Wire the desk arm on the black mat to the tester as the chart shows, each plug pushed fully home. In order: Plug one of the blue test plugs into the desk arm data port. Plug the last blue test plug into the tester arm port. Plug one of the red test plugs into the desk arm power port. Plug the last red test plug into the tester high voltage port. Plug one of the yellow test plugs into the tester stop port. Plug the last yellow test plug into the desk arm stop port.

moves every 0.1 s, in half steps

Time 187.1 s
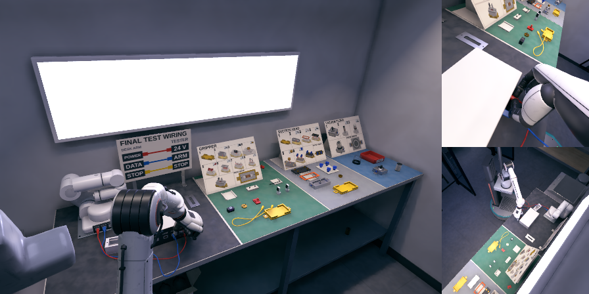C525 R461723472469595507584524549000t524554655i526579657m510564589r486561579l469560572e454595363

hold
hold
hold
R495498506
R493498508
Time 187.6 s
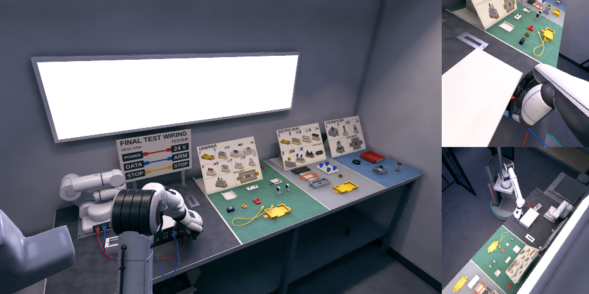C525 R461723473469595507584524549000t524554655i526579657m510564589r486561579l469560572e454595363

R493498508
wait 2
R496498505
R498498501t504511494i503487492
Rt502504499i501495498
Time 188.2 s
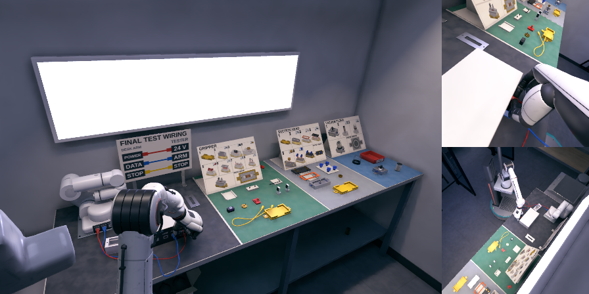C525 R461723473469595507584524549000t524554655i526578657m510564589r486561579l469560572e454595363

Rt500499500i499500500
Ri499501500
Rt500498500i500502500
Rt500497500i500503500
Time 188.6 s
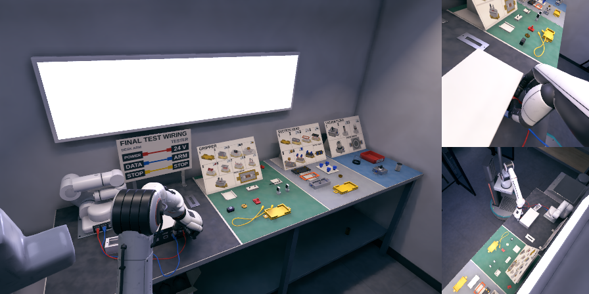C525 R460723474469595507584523549000t524552655i526580657m510564589r486561579l469560572e454596363

Rt500494501i499507500m500499503r500499502l500499502
Rt500496500i499507500m500499508
Ri499504500m499497510r500497508l501497507
Rm499499510r500498505l502496506
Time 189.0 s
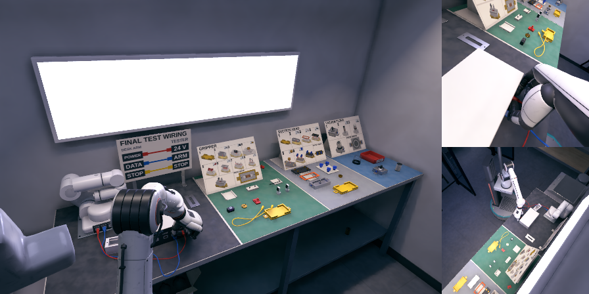C525 R460723474469595507584523549006t524547655i525587657m510563595r486560581l468559574e454596363

R502496499i500499500m500500503r500498509l501498507
R504488495m500500503r500499507l501499505
R509480488m500500503r500499506l500501504
R515468476l501500503
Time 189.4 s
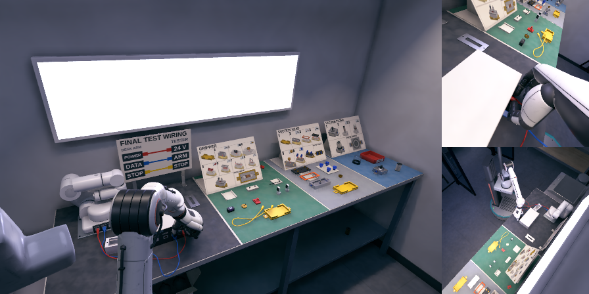C525 R461721473469595507584523549006t524547655i525587657m509561602r486557593l470555583e455595361

R519458466m500501503
R520454457
R519460456
R516470461
